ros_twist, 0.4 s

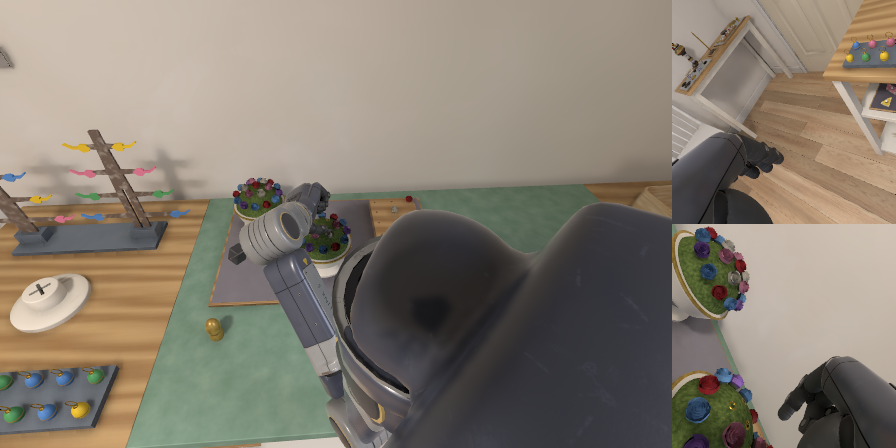R 357 -499 174, -22 -59 -77, 69 -66 30, 18, tips 15 24 124, 15 70 125, 7 44 74, -10 40 66, -21 39 59. L 422 444 293, 0 0 -100, -100 0 0, 96, tips 15 12 123, 21 -106 124, 4 -106 125, -13 -107 122, -28 -104 102. Base. Head -60 43. Camera 73 -70 638, 36 -64 -68, -87 -50 0

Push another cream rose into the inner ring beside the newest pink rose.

right_twist: {linear: {x: -0.068, y: -0.219, z: -0.010}, angular: {x: 0.37, y: -0.18, z: -0.38}}
right_gripper: {position: 0.019}
right_thumb: {thumb_x: 0.000, thumb_y: 0.000, thumb_z: 0.000}
right_index: {index_x: 0.000, index_y: 0.000, index_z: 0.000}
right_middle: {middle_x: 0.000, middle_y: 0.000, middle_z: 0.000}
right_ring: {ring_x: 0.000, ring_y: 0.000, ring_z: 0.000}
right_little: {little_x: 0.000, little_y: 0.000, little_z: 0.000}
left_twist: {linear: {x: 0.000, y: -0.001, z: 0.001}, angular: {x: 0.00, y: 0.00, z: 0.00}}
left_gripper: {position: 0.096}
left_thumb: {thumb_x: 0.000, thumb_y: 0.000, thumb_z: 0.000}
left_index: {index_x: 0.000, index_y: 0.000, index_z: 0.000}
left_middle: {middle_x: 0.000, middle_y: 0.000, middle_z: 0.000}
left_ring: {ring_x: 0.000, ring_y: 0.000, ring_z: 0.000}
left_little: {little_x: 0.000, little_y: 0.000, little_z: 0.000}
cmd_vel: {linear: {x: 0.000, y: 0.000}, angular: {z: 0.000}}
head: {pan: 0.00, tilt: 0.00}
